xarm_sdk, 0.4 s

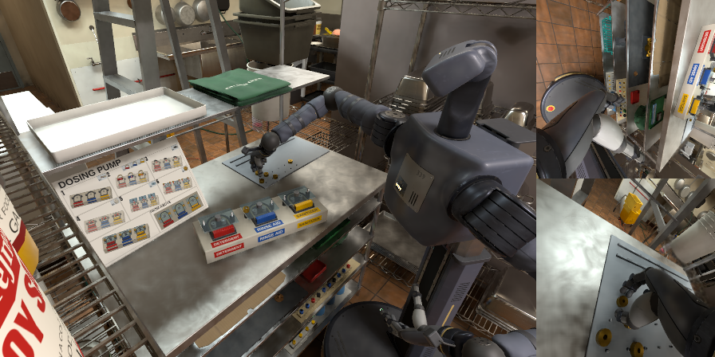R 457 -566 23, 0 0 -100, 27 -96 0, 31, tips 15 24 124, 24 70 125, 6 69 125, -10 40 66, -22 40 59. L 193 176 51, -13 -99 -5, -51 3 86, 96, tips 15 12 123, 21 -106 124, 4 -106 125, -13 -107 122, -28 -104 102. Base. Camera 608 601 771, -14 -82 -56, -98 18 -1
right.set_servo_cartesian([457.3, -565.6, 23.5, -179.8, -0.2, 15.6])
right.set_gripper_position(270)
right.move_thumb(15.1, 24.0, 124.2)
right.move_index(23.7, 69.7, 125.4)
right.move_middle(6.0, 69.3, 125.4)
right.move_ring(-10.1, 40.0, 66.0)
right.move_little(-21.5, 39.6, 59.1)
left.set_servo_cartesian([193.3, 175.9, 51.3, 93.4, -30.7, -9.4])
left.set_gripper_position(850)
left.move_thumb(15.1, 12.0, 123.1)
left.move_index(21.1, -105.7, 124.2)
left.move_middle(4.0, -106.2, 125.3)
left.move_ring(-12.5, -106.9, 121.5)
left.move_little(-28.1, -104.4, 102.2)
base.move(0.0, 0.0, 0.0)

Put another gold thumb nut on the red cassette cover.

right.set_servo_cartesian([457.5, -565.4, 23.8, -179.8, -0.2, 15.7])
right.set_gripper_position(188)
right.move_thumb(15.1, 28.0, 124.2)
right.move_index(23.7, 64.7, 125.4)
right.move_middle(6.0, 64.3, 125.4)
right.move_ring(-10.2, 40.3, 66.0)
right.move_little(-21.4, 39.6, 59.2)
left.set_servo_cartesian([193.2, 176.1, 51.5, 93.4, -30.7, -9.5])
